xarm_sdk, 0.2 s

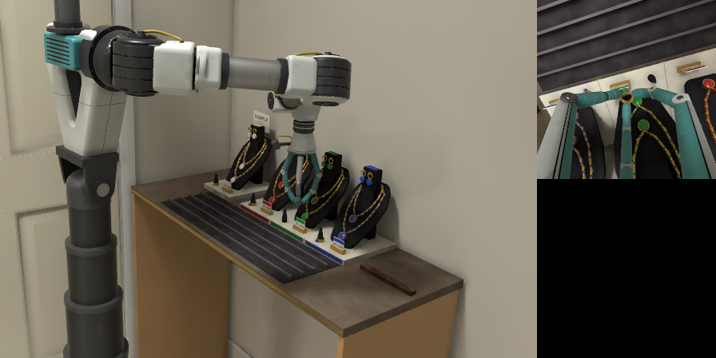R 571 -156 101, -1 0 -100, 79 62 -1, 17, tips 0 -14 199, 13 8 199, -12 8 199. Base. Camera -651 -1277 722, 66 68 -32, 72 -69 4
arm.set_servo_cartesian([571.0, -155.6, 100.8, -179.6, -0.1, 128.0])
arm.set_gripper_position(84)
arm.move_thumb(0.0, -14.4, 199.0)
arm.move_index(13.5, 8.5, 199.0)
arm.move_middle(-12.5, 7.5, 199.0)
base.move(0.0, 0.0, 0.0)

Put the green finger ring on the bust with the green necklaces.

arm.set_servo_cartesian([576.1, -102.3, 87.5, -179.9, -0.4, 124.0])
arm.set_gripper_position(12)
arm.move_thumb(0.0, -8.5, 197.1)
arm.move_index(6.5, 3.6, 196.6)
arm.move_middle(-4.3, 3.0, 195.9)
